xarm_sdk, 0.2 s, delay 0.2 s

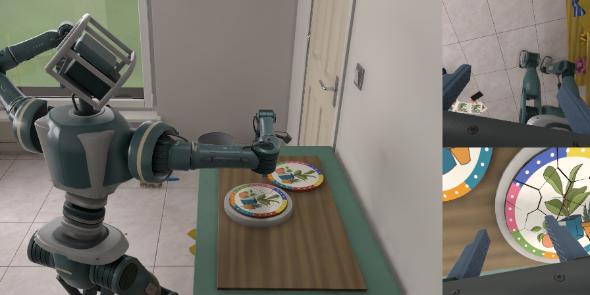R 511 -390 127, 1 -1 -100, -88 -47 0, 71. L 329 301 399, 0 -1 -100, 0 -100 1, 110. Base. Camera -977 -876 1033, 81 36 -47, 41 -91 1
right.set_servo_cartesian([511.2, -390.2, 127.1, -179.9, -0.5, -62.0])
right.set_gripper_position(549)
left.set_servo_cartesian([329.0, 300.7, 398.8, 179.5, -0.1, -0.1])
left.set_gripper_position(850)
base.move(0.0, 0.0, 0.0)

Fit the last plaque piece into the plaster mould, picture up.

right.set_servo_cartesian([519.0, -428.3, 217.7, -180.3, -0.5, -23.2])
right.set_gripper_position(850)
left.set_servo_cartesian([328.9, 300.5, 398.6, 179.5, -0.1, -0.1])
